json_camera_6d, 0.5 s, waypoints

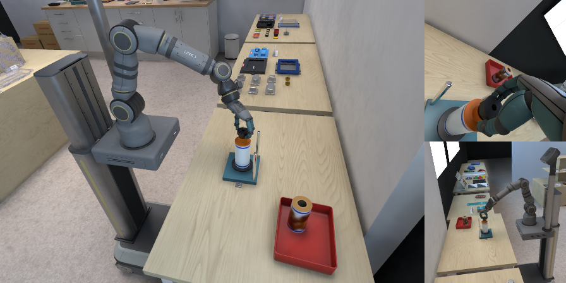R 110 -36 861, 5 78 62, 59 48 -65, 46, tips 13 10 105, 17 68 105, 3 68 106. Base. Camera 708, -6 -78 -63
{"arm": {"position": [0.110, -0.036, 0.861], "rotation": [0.803, -0.404, 0.438, 0.593, 0.479, -0.647], "gripper": 0.046, "thumb": [0.013, 0.010, 0.105], "index": [0.017, 0.068, 0.105], "middle": [0.003, 0.068, 0.106]}, "base": [0.000, 0.000, 0.000]}

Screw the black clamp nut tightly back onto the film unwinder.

{"arm": {"position": [0.108, -0.036, 0.861], "rotation": [0.140, -0.625, 0.768, 0.989, 0.045, -0.143], "gripper": 0.045, "thumb": [0.013, 0.010, 0.105], "index": [0.017, 0.069, 0.105], "middle": [0.003, 0.068, 0.105]}, "base": [0.000, 0.000, 0.000]}
